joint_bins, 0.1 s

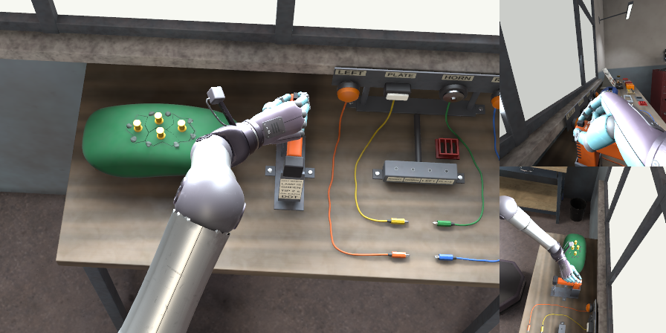R joints 21 65 17 82 44 -60 10, 742 -230 208, 78 -23 -59, 4 -91 41, 6, tips 16 31 123, 16 59 124, 7 44 67, -10 40 59, -21 40 54. Torso joints 826. Camera -95 -200 1649, 42 3 -90, 9 -100 1

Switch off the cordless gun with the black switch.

128 128 128 128 128 128 128 0 128 128 128 128 128 128 128 128 128 128 128 128 128 128 128 128
